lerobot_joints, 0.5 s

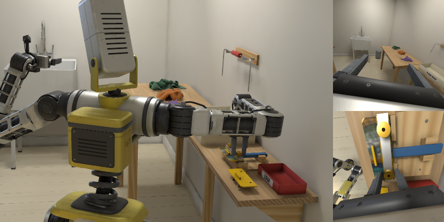R joints 81 65 -82 92 -94 91 -7, 458 -369 886, -1 0 -100, 56 -83 0, 35. L joints -1 57 61 136 -117 75 15, 372 442 1212, 99 10 -7, 10 -99 -6, 110. Torso joints 359. Base. Camera -1228 -519 1495, 93 25 -26, 27 -96 4
{"right_j1.pos": 81.4, "right_j2.pos": 64.7, "right_j3.pos": -82.0, "right_j4.pos": 92.2, "right_j5.pos": -93.5, "right_j6.pos": 90.7, "right_j7.pos": -7.1, "right_grip.pos": 32, "left_j1.pos": -0.5, "left_j2.pos": 57.2, "left_j3.pos": 60.8, "left_j4.pos": 136.0, "left_j5.pos": -116.5, "left_j6.pos": 75.3, "left_j7.pos": 15.2, "left_grip.pos": 100, "t1.pos": 359.1, "forward.pos": 0.0, "left.pos": 0.0, "turn_left.pos": 0.0}

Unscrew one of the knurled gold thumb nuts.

{"right_j1.pos": 79.9, "right_j2.pos": 64.9, "right_j3.pos": -80.3, "right_j4.pos": 92.6, "right_j5.pos": -94.3, "right_j6.pos": 90.6, "right_j7.pos": 62.3, "right_grip.pos": 32, "left_j1.pos": -0.7, "left_j2.pos": 56.8, "left_j3.pos": 60.8, "left_j4.pos": 136.1, "left_j5.pos": -116.7, "left_j6.pos": 75.2, "left_j7.pos": 15.0, "left_grip.pos": 100, "t1.pos": 360.9, "forward.pos": -0.1, "left.pos": 0.0, "turn_left.pos": 0.0}
